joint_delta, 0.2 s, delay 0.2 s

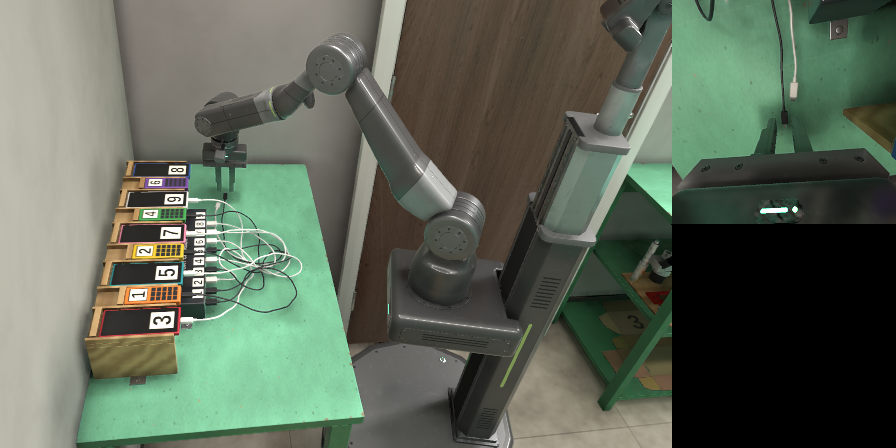R joints 17 53 64 0 62 63, 629 -237 39, 0 0 -100, 98 18 0, 21. Torso joints 357. Camera 335 989 895, -1 -79 -61, -99 -7 11

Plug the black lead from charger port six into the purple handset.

R497515504495482519500
